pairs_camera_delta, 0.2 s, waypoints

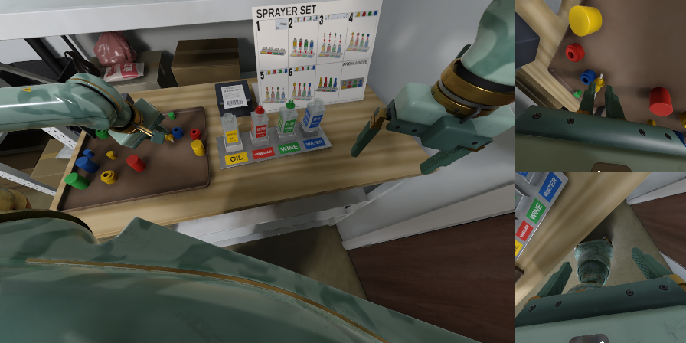R 243 -25 310, 0 51 86, 95 27 -16, 110. L -284 -109 508, 2 5 100, -68 73 -2, 19. Base. Head 18 60. Camera 457, 0 -50 -87

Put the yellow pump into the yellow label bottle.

R: position x=+0 y=+0 z=+1 rotation rx=+0.5 ry=+0.0 rz=+0.0 | L: position x=-1 y=+0 z=+6 | base forward=+0 left=+0 turn_left=+0.0
